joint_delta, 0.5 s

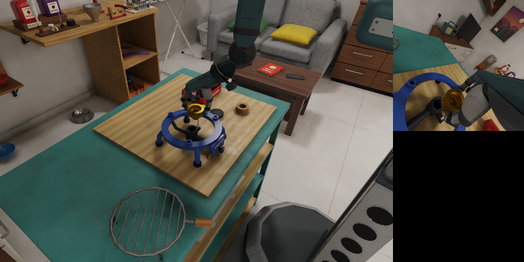R joints -33 71 107 -38 2, 475 293 142, 3 5 -100, 85 52 5, 33, tips 15 13 124, 15 78 125, 6 45 63. Torso joints 936. Camera 9 757 605, 54 -54 -65, -70 -71 2

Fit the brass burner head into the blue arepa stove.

R480548445504503485t501514498i501487498m500500500
